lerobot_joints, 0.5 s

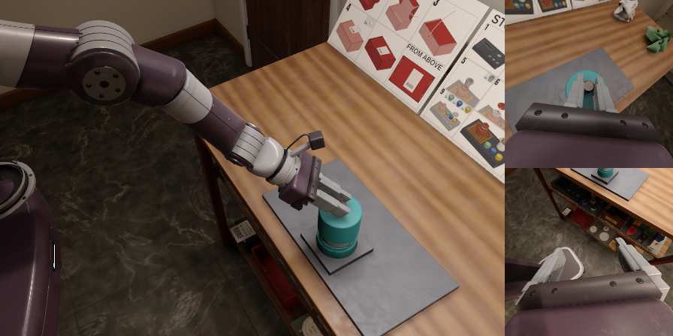R joints 57 13 43 127 70 46 -13, 265 -227 222, 41 60 -69, 88 -47 11, 94. L joints 3 32 68 49 -53 -28 -148, 627 138 157, 72 -33 -60, -41 -91 1, 21. Torso joints 828. Camera 419 -311 832, 7 65 -76, 98 -20 -8
{"right_j1.pos": 56.8, "right_j2.pos": 12.7, "right_j3.pos": 43.0, "right_j4.pos": 127.4, "right_j5.pos": 70.0, "right_j6.pos": 45.7, "right_j7.pos": -12.7, "right_grip.pos": 100, "left_j1.pos": 3.4, "left_j2.pos": 31.9, "left_j3.pos": 67.7, "left_j4.pos": 49.1, "left_j5.pos": -52.7, "left_j6.pos": -28.2, "left_j7.pos": -148.0, "left_grip.pos": 23, "t1.pos": 828.3}

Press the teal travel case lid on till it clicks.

{"right_j1.pos": 56.9, "right_j2.pos": 12.7, "right_j3.pos": 43.0, "right_j4.pos": 127.4, "right_j5.pos": 70.0, "right_j6.pos": 45.7, "right_j7.pos": -12.8, "right_grip.pos": 100, "left_j1.pos": 3.4, "left_j2.pos": 36.9, "left_j3.pos": 68.2, "left_j4.pos": 44.9, "left_j5.pos": -50.5, "left_j6.pos": -29.1, "left_j7.pos": -150.4, "left_grip.pos": 13, "t1.pos": 828.4}
